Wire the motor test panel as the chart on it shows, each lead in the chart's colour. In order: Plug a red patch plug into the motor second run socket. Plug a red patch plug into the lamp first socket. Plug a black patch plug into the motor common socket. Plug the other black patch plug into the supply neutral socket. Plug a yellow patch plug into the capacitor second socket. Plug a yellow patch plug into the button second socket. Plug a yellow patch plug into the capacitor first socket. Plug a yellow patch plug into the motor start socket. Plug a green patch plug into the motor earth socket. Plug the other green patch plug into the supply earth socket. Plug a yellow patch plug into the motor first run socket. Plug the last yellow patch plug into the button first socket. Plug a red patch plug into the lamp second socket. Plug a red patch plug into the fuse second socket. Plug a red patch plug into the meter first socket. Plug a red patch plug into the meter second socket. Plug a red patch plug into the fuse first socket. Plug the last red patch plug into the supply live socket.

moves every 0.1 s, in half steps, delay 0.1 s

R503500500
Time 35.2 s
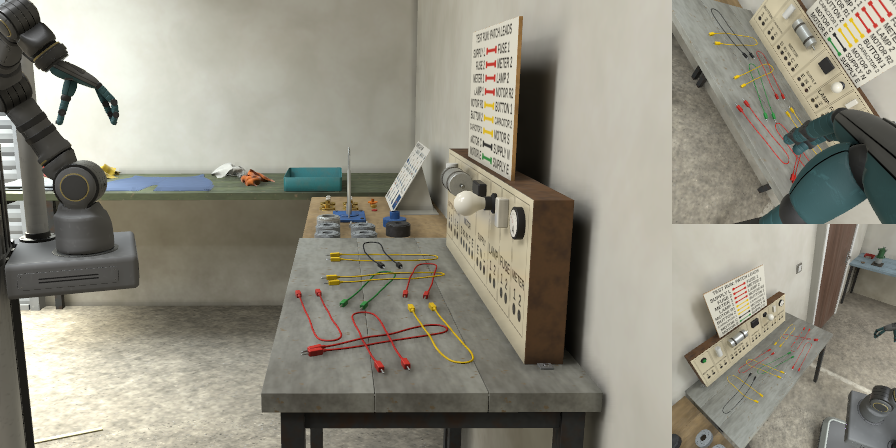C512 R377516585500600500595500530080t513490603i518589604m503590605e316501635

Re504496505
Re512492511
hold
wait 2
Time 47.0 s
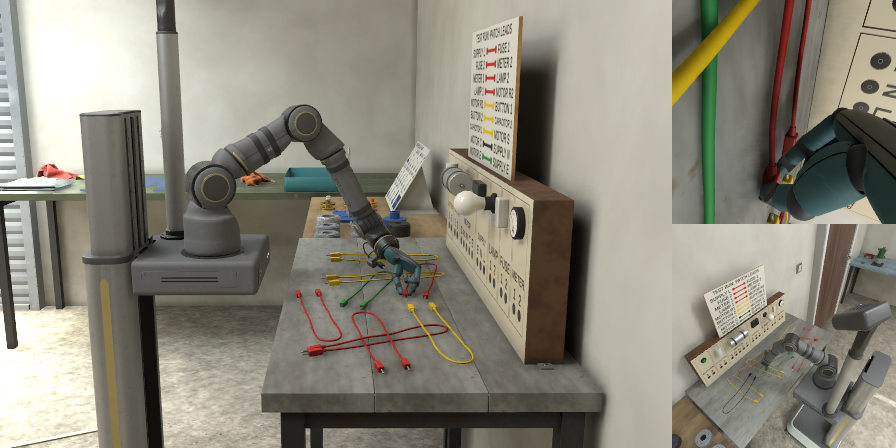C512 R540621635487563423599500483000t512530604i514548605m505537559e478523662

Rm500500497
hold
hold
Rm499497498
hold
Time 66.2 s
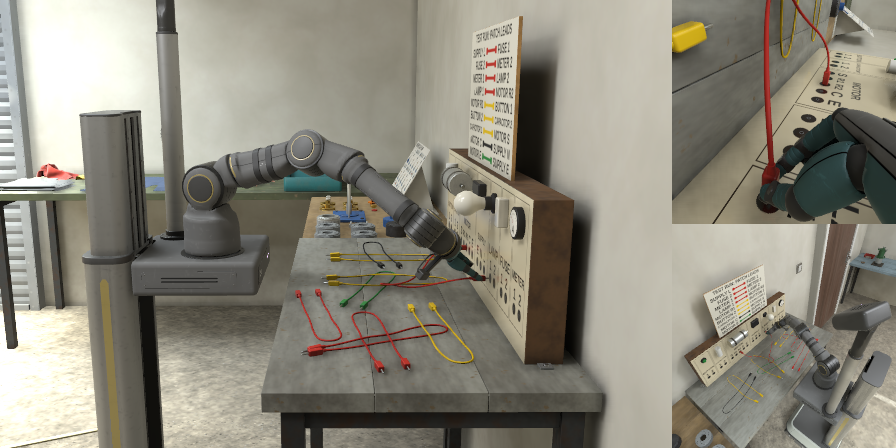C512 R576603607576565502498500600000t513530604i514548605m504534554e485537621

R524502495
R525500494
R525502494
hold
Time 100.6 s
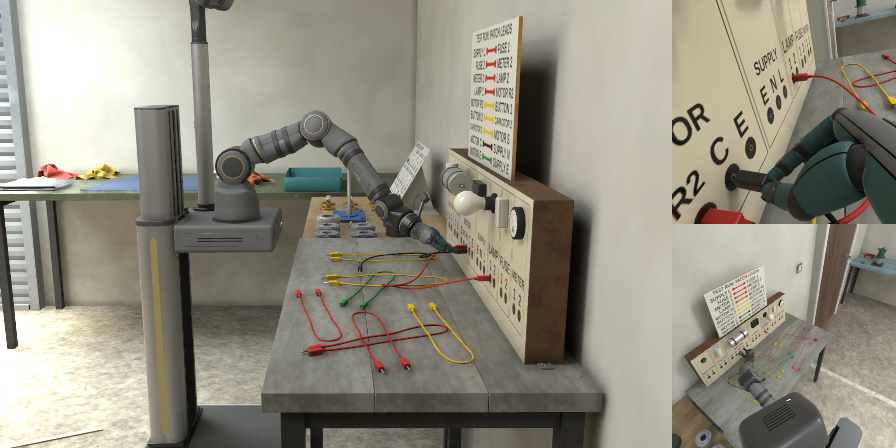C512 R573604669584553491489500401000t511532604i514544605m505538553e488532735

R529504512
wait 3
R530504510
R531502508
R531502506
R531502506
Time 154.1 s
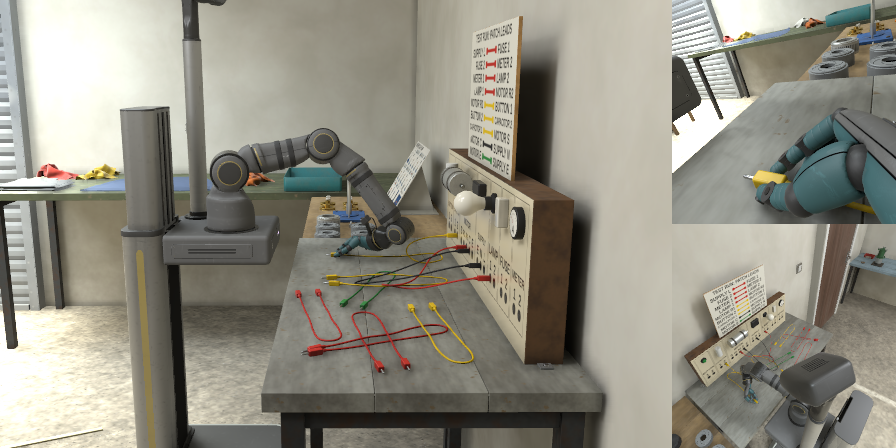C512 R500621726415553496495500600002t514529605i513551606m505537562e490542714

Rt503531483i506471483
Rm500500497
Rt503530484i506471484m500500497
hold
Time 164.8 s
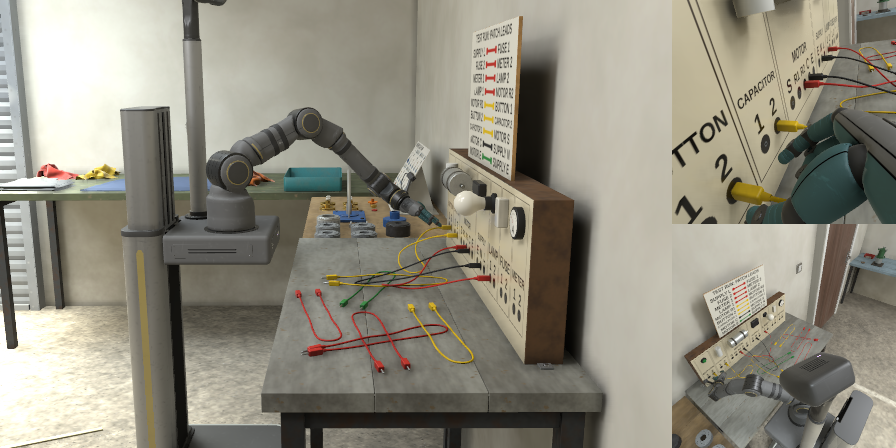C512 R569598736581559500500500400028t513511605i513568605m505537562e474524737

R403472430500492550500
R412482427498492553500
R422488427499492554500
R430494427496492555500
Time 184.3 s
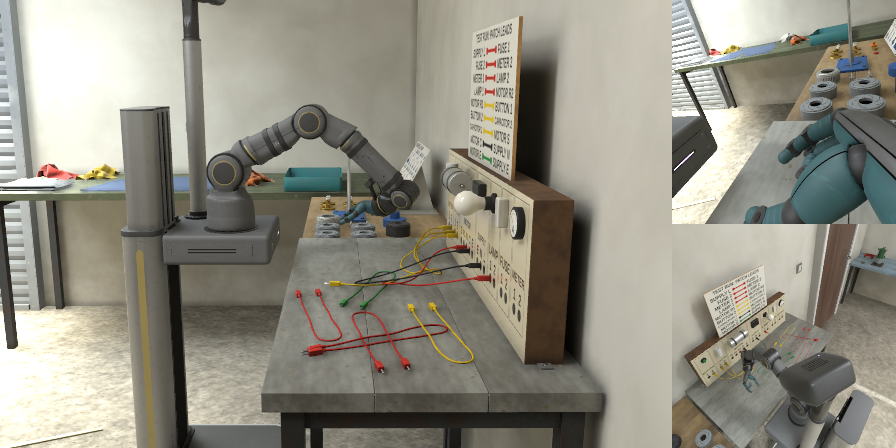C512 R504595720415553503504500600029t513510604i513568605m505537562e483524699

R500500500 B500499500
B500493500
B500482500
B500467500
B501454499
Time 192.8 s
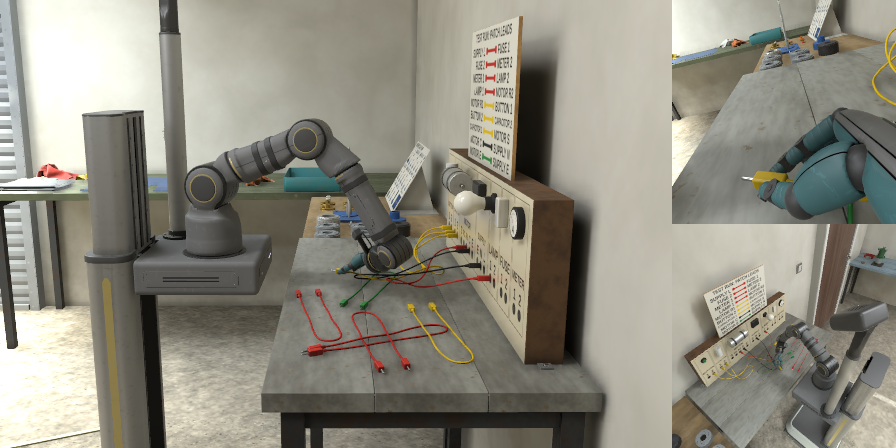C512 R505612657425553540547500588000t514531604i513549605m504534554e483526627

R543472512502590501500
R540478513502588501500e453442480
R538480513502588501500
R536482515500588500500
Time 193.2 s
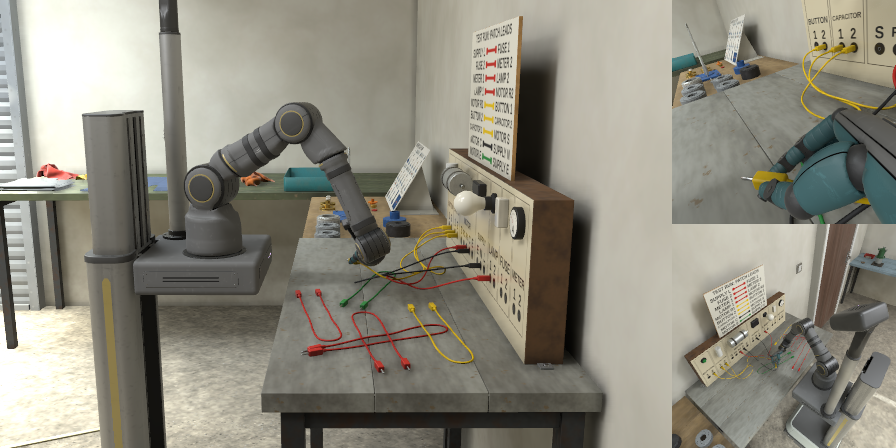C512 R512608660450553569581500559000t514531604i513549605m504534554e476518624

R534484515500590500500
R532486517500590500500
R531486516500590500500
R531488516500588500500
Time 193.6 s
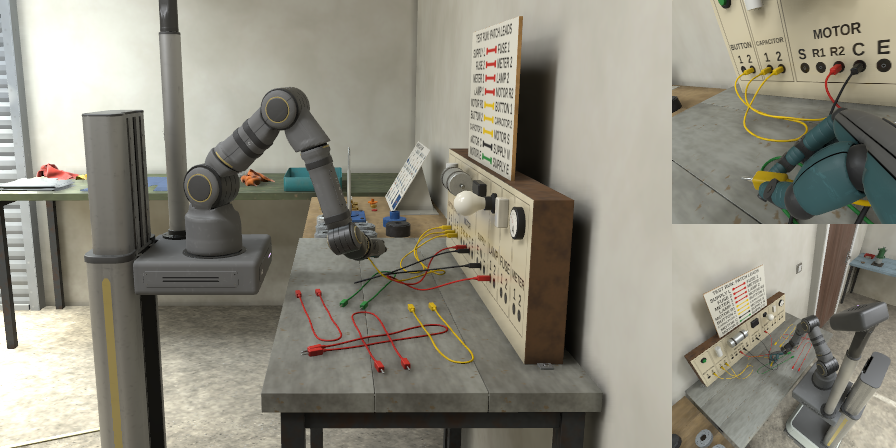C512 R519605663486553584599499517000t514531604i513549605m504534554e469510624

R531488516502588501500
R531490518502588501500
R533490520500590503500
R533490520499590502500
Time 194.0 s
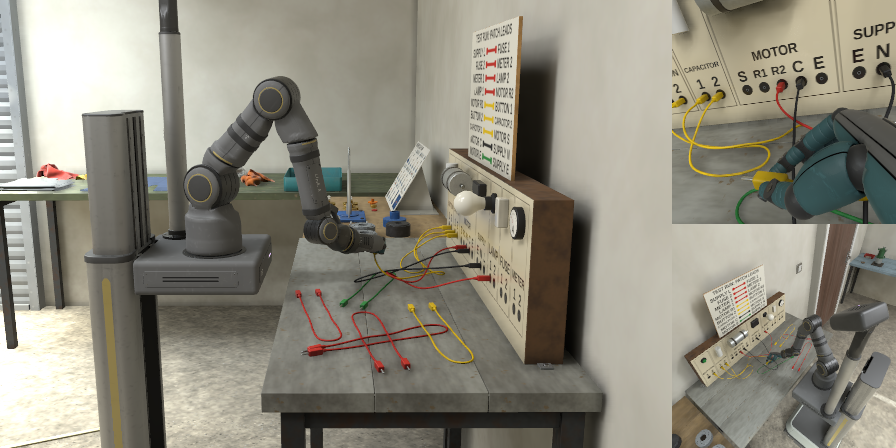C512 R525603666524552582596499473000t514531604i513549605m504534554e466506630

R534490521499590502500
R534490521500590500500
R538488523500592500500
R540486527500592500500
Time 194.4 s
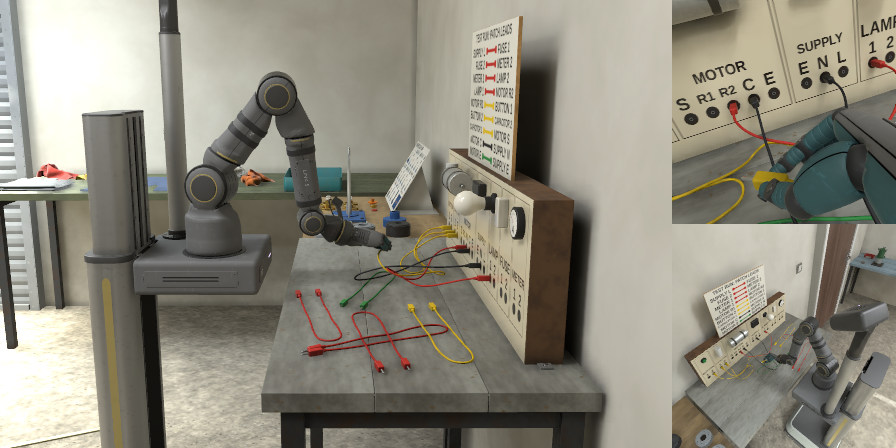C512 R531601669557552564574500433000t514531604i513549605m504534554e467505641

R542486531500592500500
R546486535500592500500
R552486537500590500500
R560484540502588501500
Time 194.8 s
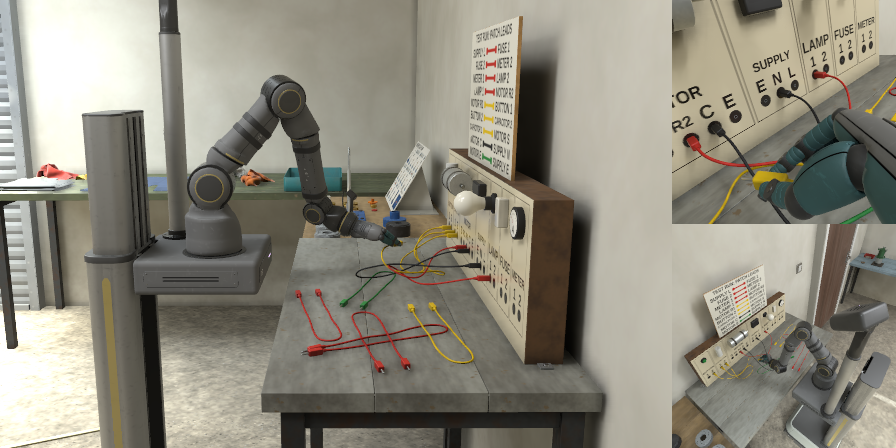C512 R539599672580551531537499407000t514531604i513549605m504534554e471510652

R566486542502582501500
R569488542503562502500
R566492535
R549494524
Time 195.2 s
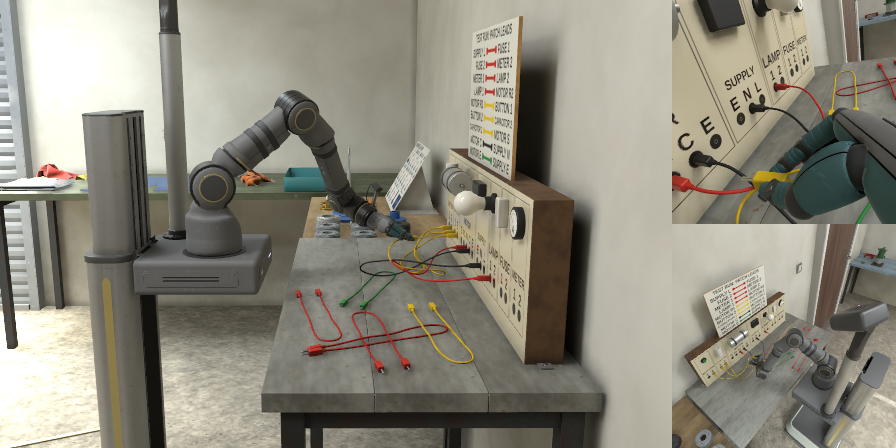C512 R549597677585552498498500400000t514531604i513549605m504534554e478521660

R530494513500506500500
hold
hold
hold
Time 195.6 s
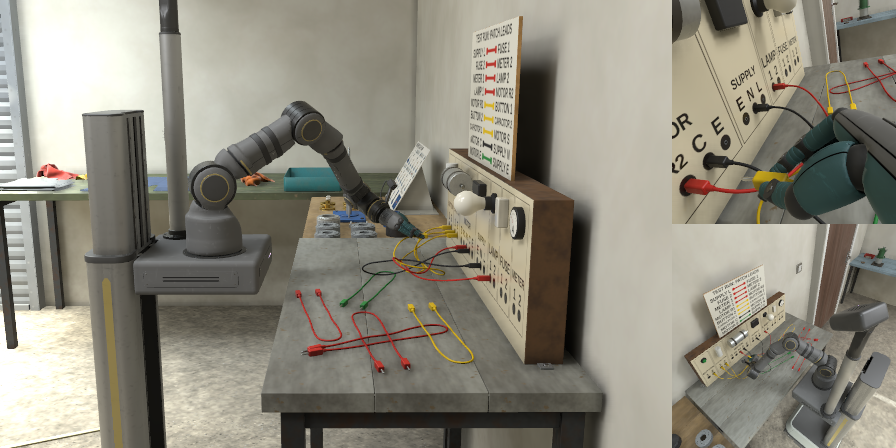C512 R554597680585552494493500400000t514531604i513549605m504534554e479523661

hold
B500501500
B500510500
B500525500
B500539500
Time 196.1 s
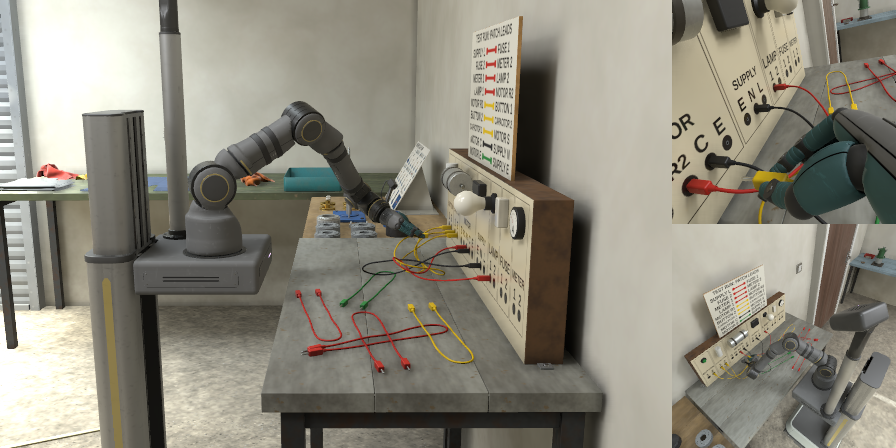C512 R554596680585552495494500400000t514531604i513549605m504534554e479523662

B500543500
B500535500
B500519500
hold
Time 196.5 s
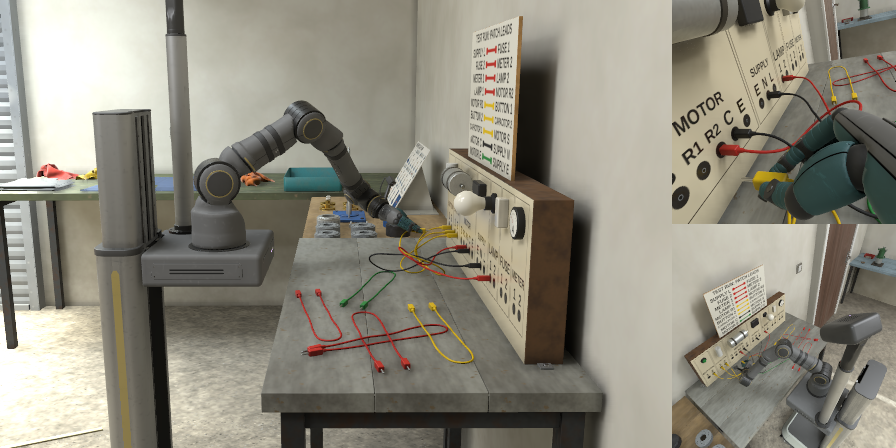C512 R554597698585552494494499400000t513531604i513549605m504534554e480523679

hold
hold
hold
hold
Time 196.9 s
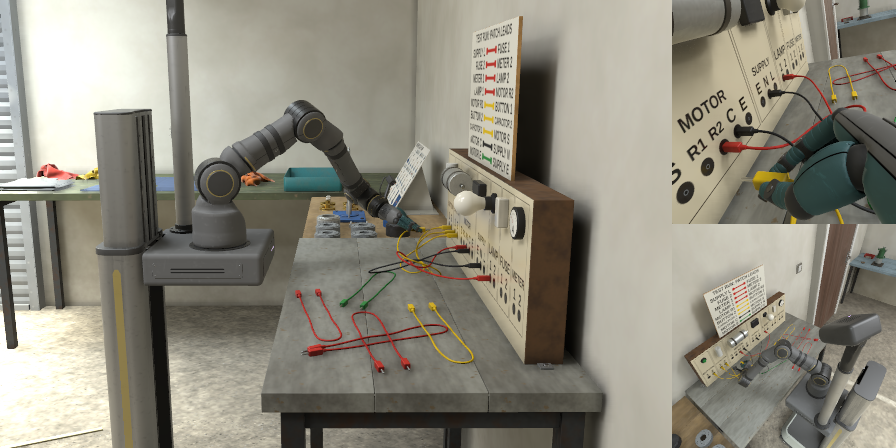C512 R554596697585552495494500400000t514531604i513549605m504534554e480523679

hold
hold
R520494497
R542494497
R571504496
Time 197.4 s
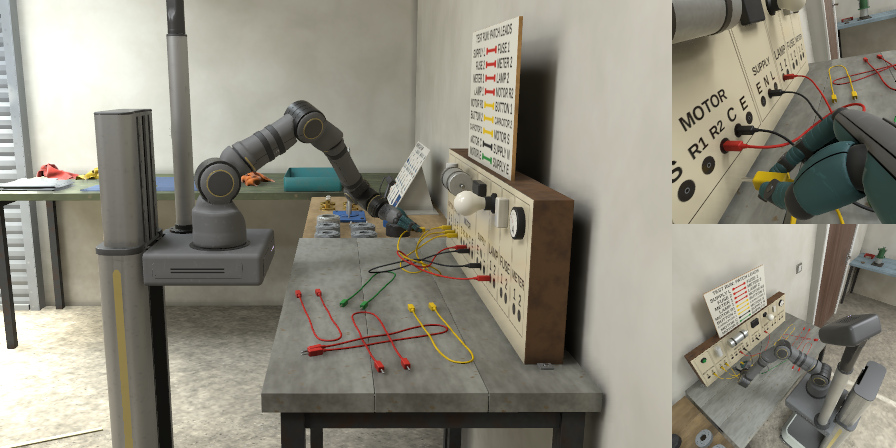C512 R555596697585552495494500400000t513531604i513549605m504534554e480524679

R588520496
R585536496
R572542497
R552536497
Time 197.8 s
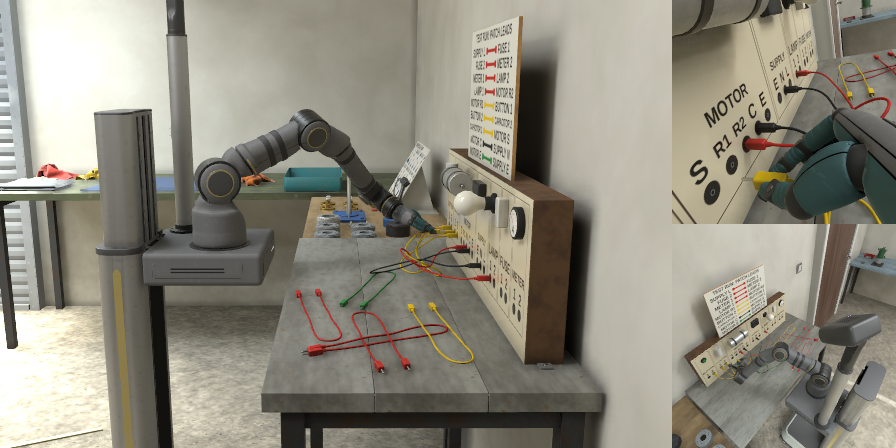C512 R567599697585552494493500400000t514531604i513549605m504534554e484533680

R535528496
R520516497
hold
hold
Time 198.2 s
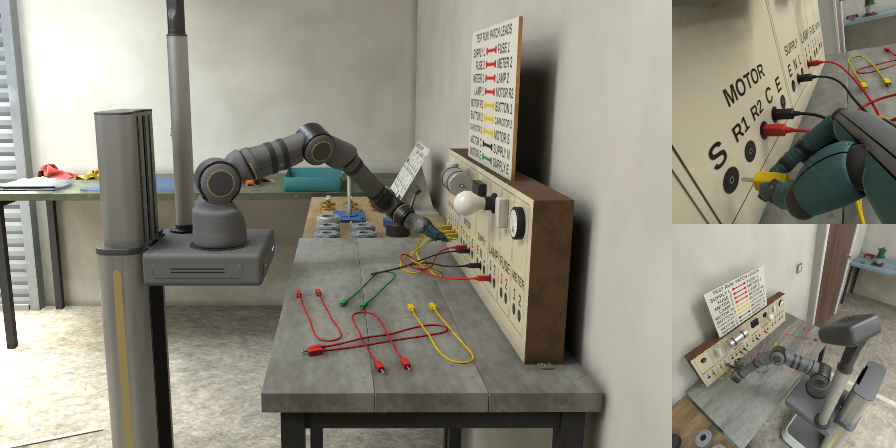C512 R573603697585552494493500400000t514531604i513549605m504534554e486538681

hold
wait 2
R506500499
R511500498502502501500
R514500498
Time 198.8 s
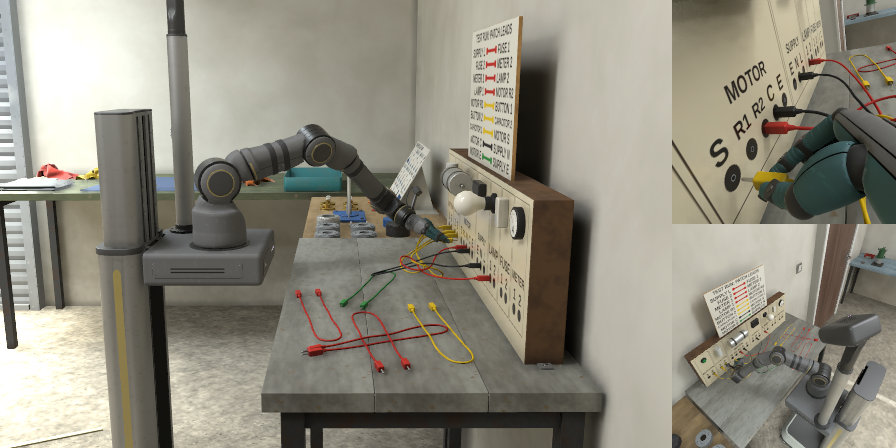C512 R573604697585552494494500400000t514531604i513549605m504534554e486539681

R516498499
R516498499
R516498499
R518498499
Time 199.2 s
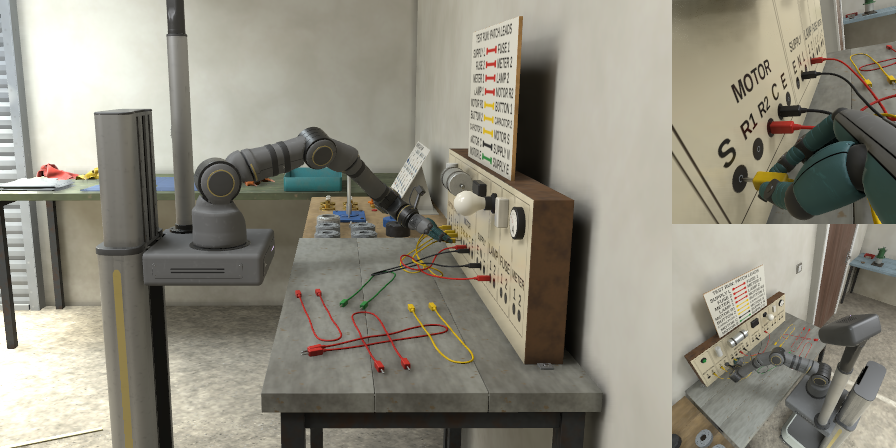C512 R576604697585553494493500400000t513531604i513549605m504534554e486541682

R520498500
R523500502
R525500504
R524500505
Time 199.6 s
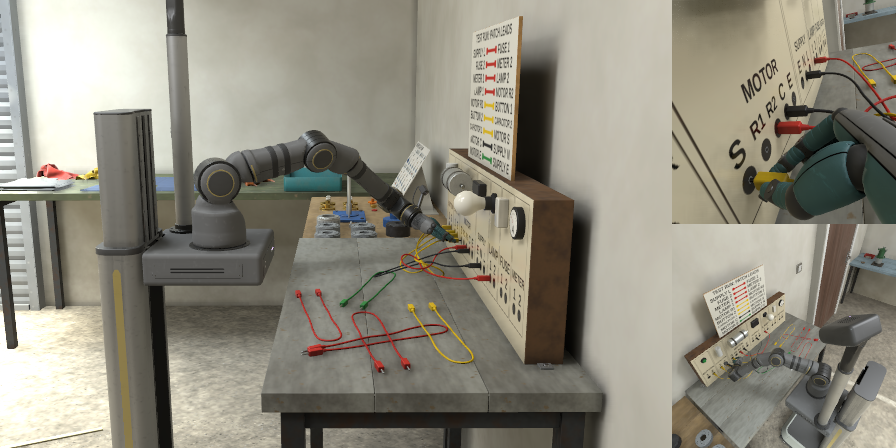C512 R578604697585553494492500400000t513531604i513549605m504534554e487543683

R525500504
hold
R518500503500498500500
hold
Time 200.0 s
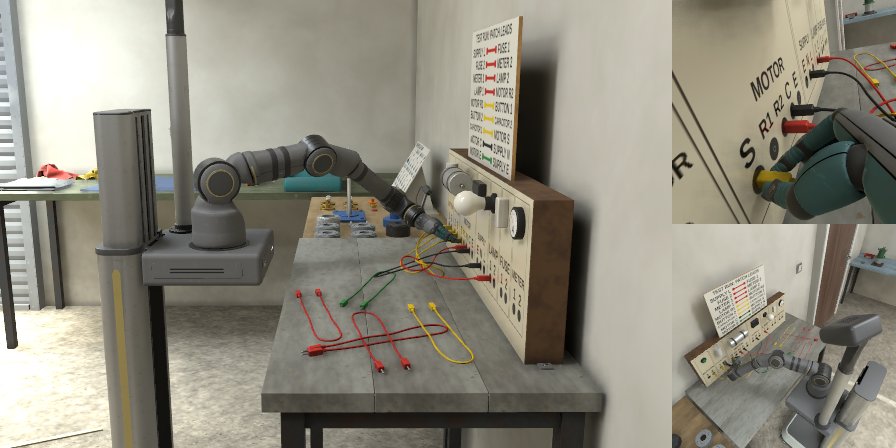C512 R580604697585553493492500400000t511533603i513551606m504534554e487546683

hold
hold
hold
R503500500
R497500498
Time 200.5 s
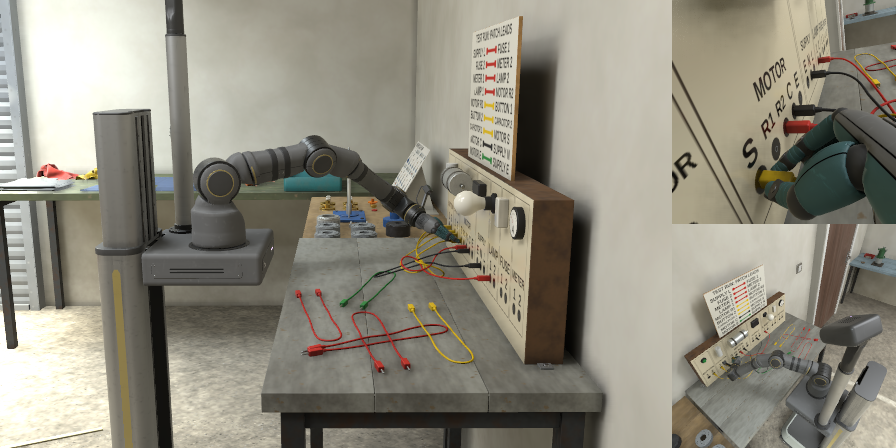C512 R580603697585553493492500400000t510534603i513551606m504534554e487546683

R495500496
hold
hold
hold
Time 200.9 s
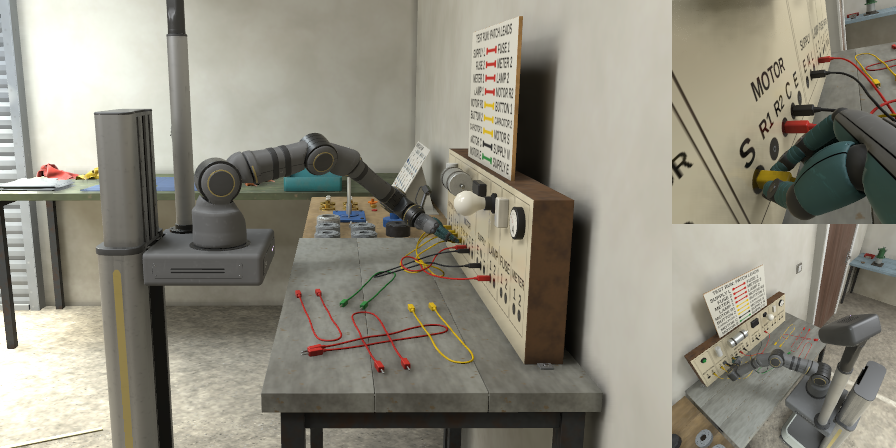C512 R579604697585553494493500400000t512533603i513551606m504534554e487544683

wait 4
R500498497
hold
hold
Rt504522490i505475488
Rt501508497i501491497
Rt500499500i500501500
R500500497i500501500
Rt500499500i500502500
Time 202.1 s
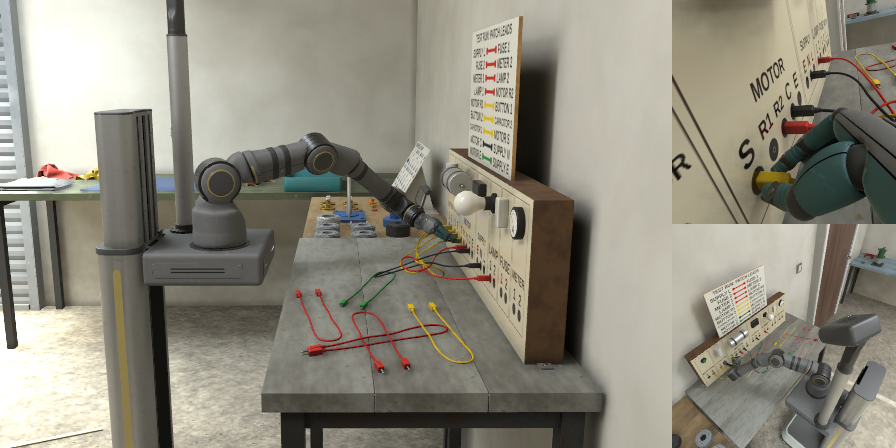C512 R579604697585553494493500400000t511530604i513553606m504534554e487544682

Rt500499500i500502500
Rt501494500i500505500m500500501
Rt501486500i500509499m501501503
Rt501482500i500513499m501502505
Rm501502506
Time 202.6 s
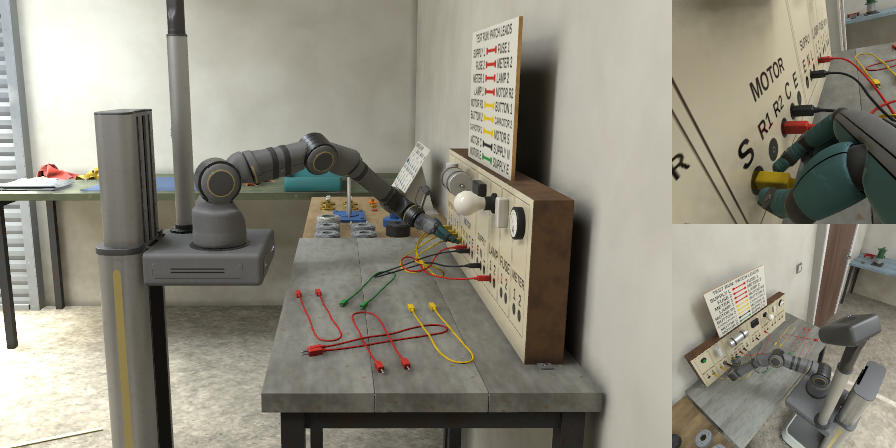C512 R579604697585553494493500400013t512521604i513560605m505535556e487544682

hold
Rm500501503
hold
Rm500500501
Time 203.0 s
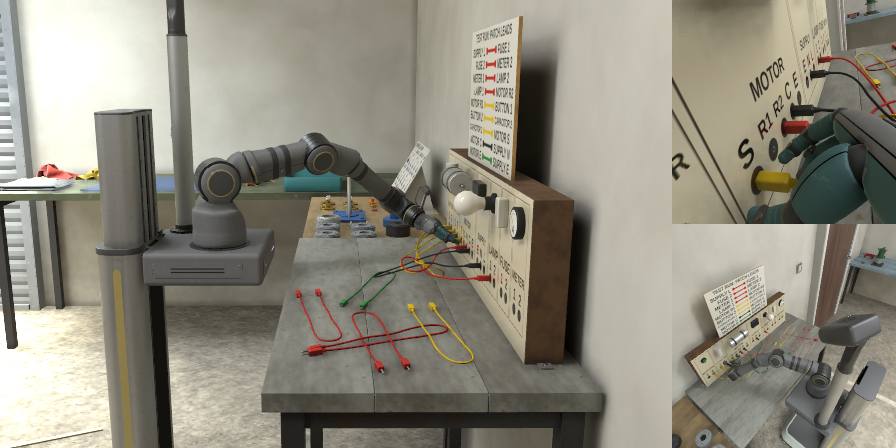C512 R579604697585553494493500400029t512511604i513568605m505536562e487544682

Rm500500501
hold
R494496498
R476486495
R454474488
R423462472
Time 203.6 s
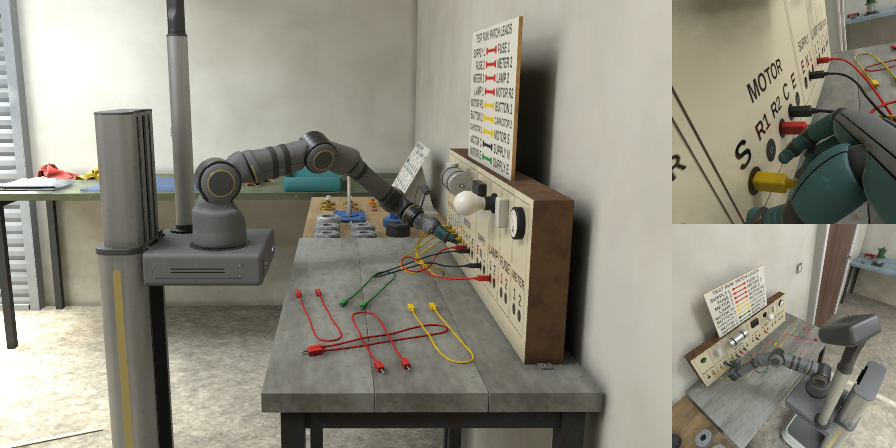C512 R577602697585553494493500400029t512510604i513568605m505537562e486540682

R400458450
R386464425
R383474402
R386488385
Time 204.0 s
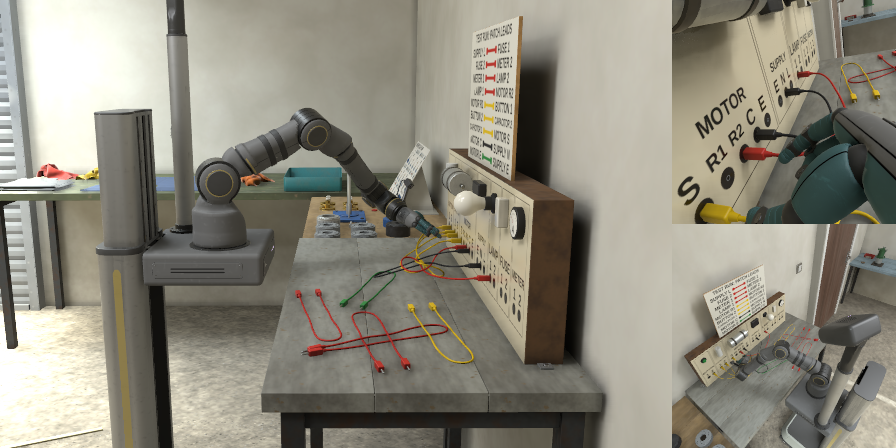C512 R562597688585552495494500400029t512510604i513568605m505537562e481524675

R394498375499506502500
R405506376500526503500
R416510385501550506500
R428510399501572506500
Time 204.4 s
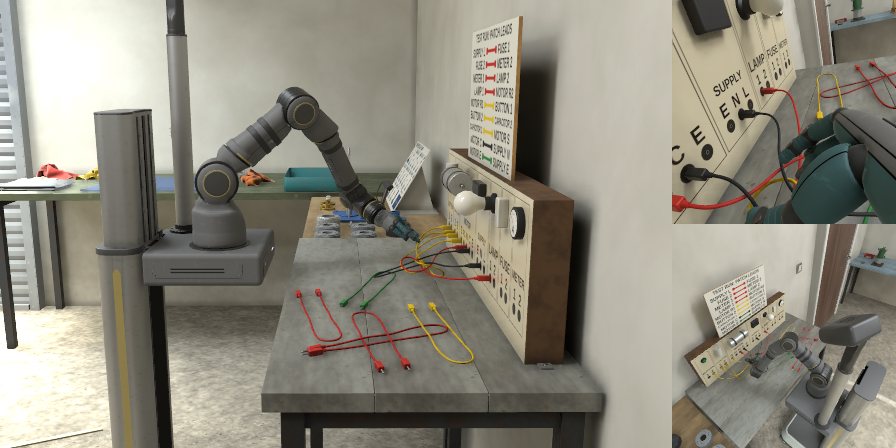C512 R548597673584553491489500401029t512510604i513568605m505537562e476515669

R440510413502584507500t500501501
R449510424502588507500
R454510431504590508500
R459510434505590506500
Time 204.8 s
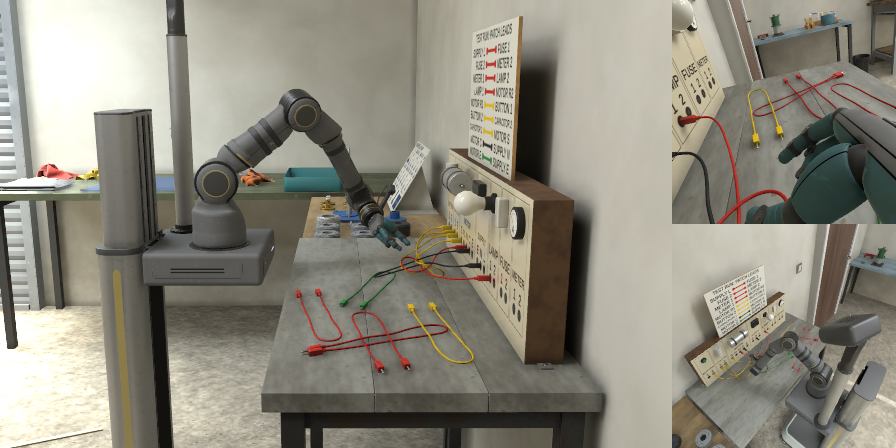C512 R538599657570556455446500416028t512511605i513568605m505537562e478517667

R462510437505590506500
R464510438505590506500
R467512438506588505500
R468514436506588505500
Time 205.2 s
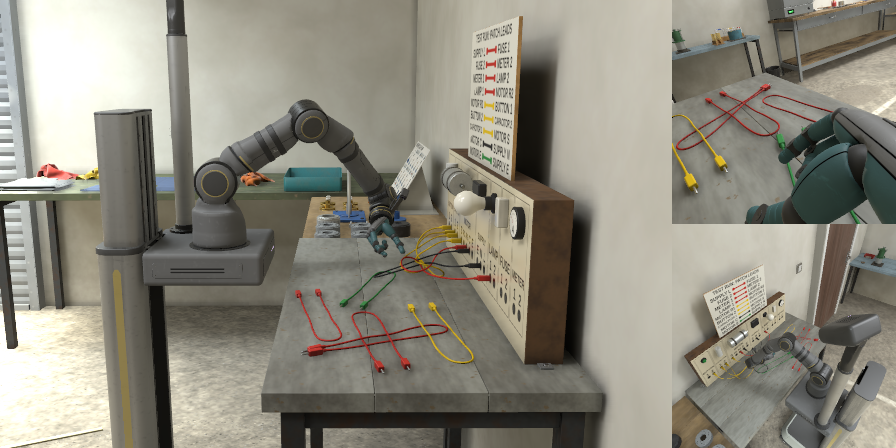C512 R532600647541559431414500449028t512511605i513568605m505537562e483524664

R466516435506588502500
R466518429506588502500
R464522425507588500500
R461534418507588500500
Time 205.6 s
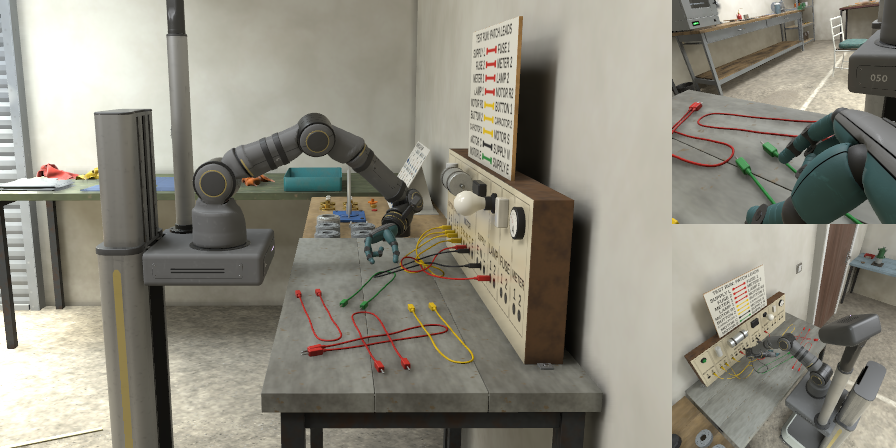C512 R525603637506562422400500492028t512511605i513568605m505537562e488532657

R459546414506582499500
R463556420506564499500
R469558434503540500500
R480544457
